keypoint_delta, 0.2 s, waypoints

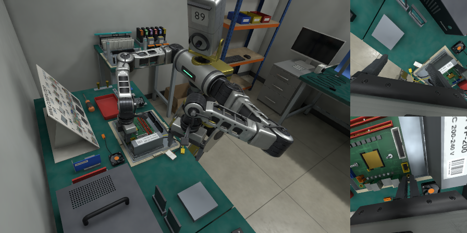R -141 728 656, 0 100 0, 53 0 -85, 8. L 104 557 470, -1 100 0, -88 0 48, 106. Base. Camera 777, 8 64 76, 99 -13 0

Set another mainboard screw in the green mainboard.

R500506500505499493497499506 L499500501502501499501499498 B500500500
